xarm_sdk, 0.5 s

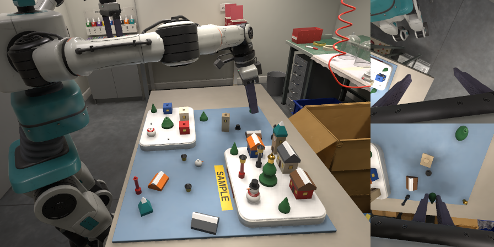R 638 -351 80, 19 -14 -97, 59 81 0, 22. L 373 235 263, 0 0 -100, 0 100 0, 128. Base. Camera 42 -856 473, 45 74 -51, 83 -55 -6
right.set_servo_cartesian([637.8, -350.8, 79.9, 179.8, 13.7, 144.1])
right.set_gripper_position(149)
left.set_servo_cartesian([373.2, 234.9, 263.5, -180.0, 0.0, 180.0])
left.set_gripper_position(850)
base.move(0.0, 0.0, 0.0)

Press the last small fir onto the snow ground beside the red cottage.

right.set_servo_cartesian([522.8, -322.1, 111.0, 180.2, 13.0, 137.7])
right.set_gripper_position(3)
left.set_servo_cartesian([373.0, 234.8, 263.6, -180.0, 0.0, 180.0])
base.move(-0.1, 0.0, 0.0)
